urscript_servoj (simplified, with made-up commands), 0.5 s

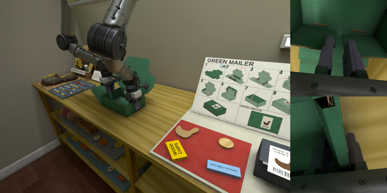R joints -44 -3 -21 94 -24 -55 35, 13 -101 31, -1 -6 -100, -12 -99 6, 28. L joints -5 35 -83 106 -1 -69 -12, 41 119 77, 0 -4 -100, -99 12 -1, 19. Torso joints 751. Base. Camera -560 -604 478, 72 53 -45, 56 -82 -7
right: servoj([-0.7760, -0.0503, -0.3580, 1.6322, -0.4206, -0.9614, 0.6047])
right: rq_move(180)
left: servoj([-0.0894, 0.6080, -1.4534, 1.8534, -0.0241, -1.2028, -0.2095])
left: rq_move(203)
set_torso([0.751])
set_base([0.000, 0.000, 0.0000])

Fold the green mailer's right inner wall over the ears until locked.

right: servoj([-0.7788, -0.0303, -0.3528, 1.6373, -0.3864, -0.9475, 0.5936])
right: rq_move(239)
left: servoj([-0.0884, 0.6025, -1.4533, 1.8302, -0.0170, -1.1852, -0.2109])
left: rq_move(201)
set_torso([0.750])
set_base([0.000, 0.000, -0.0002])
